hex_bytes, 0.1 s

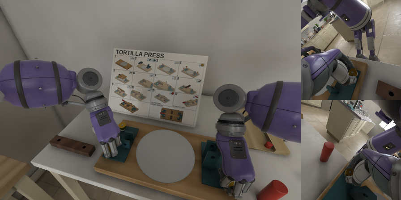R 209 391 167, 0 100 0, -4 0 -100, 21, tips 14 28 124, 24 64 125, 6 63 125, -10 40 63. L -137 390 262, 0 100 0, -57 0 82, 21, tips 15 -27 124, 24 -64 125, 6 -62 125, -10 -40 65. Base. Camera 447, 0 59 81, 100 0 0

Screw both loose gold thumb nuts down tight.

8027FE8048008028BBF048008008008008008008008008008008008008067FD8048017FF8BAF0C8008008008008008008008008008008007EF800800800
